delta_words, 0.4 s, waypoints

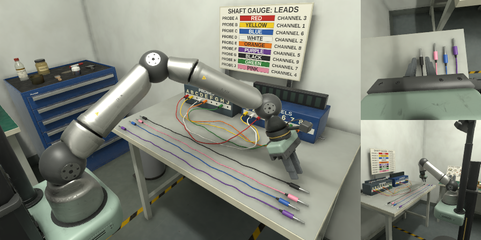R 317 496 534, 36 87 -35, -70 0 -72, 22. Base. Camera 557, -4 47 88, 100 7 0

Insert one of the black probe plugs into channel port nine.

R left 1 down 45 away 2 tipnear 4 tipright 3 B500500500
